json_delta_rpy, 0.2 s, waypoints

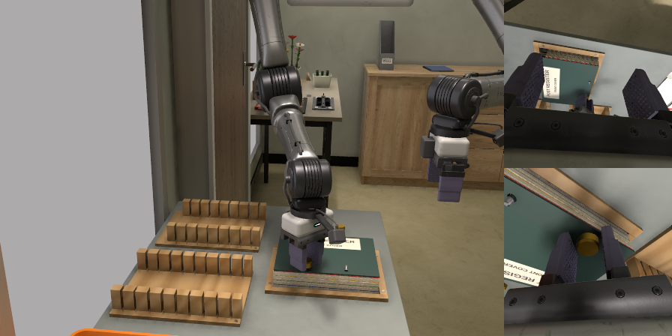R 475 -86 67, 0 0 -100, 68 -74 0, 31. L 446 171 226, 0 0 -100, 100 -3 0, 94. Camera 1449 -102 593, -94 -9 -32, -10 100 0

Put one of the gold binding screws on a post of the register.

{"right": {"position": {"x": 0.1, "y": 0.0, "z": 0.0}, "rotation": {"roll": 0.0, "pitch": 0.0, "yaw": 0.2}, "grip": 0.37}, "left": {"position": {"x": 0.0, "y": 0.1, "z": 0.1}}}
